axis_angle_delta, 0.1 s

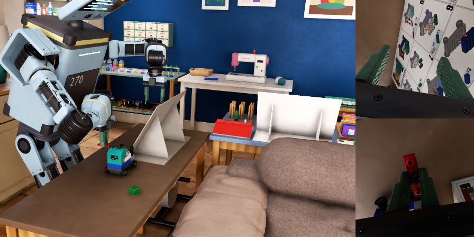R 229 -43 83, 1 0 -100, 9 100 0, 15. L 350 250 237, 0 0 -100, 100 1 0, 70. Base. Camera 1010 -1412 655, -29 92 -28, 95 32 4

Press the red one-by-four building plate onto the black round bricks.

right position: 3.6 -0.1 3.7; rotation: -0.01 0.09 1.00 2.4; gripper: 0.0
left position: 0.0 0.0 0.0
base: 0.0 0.0 0.0
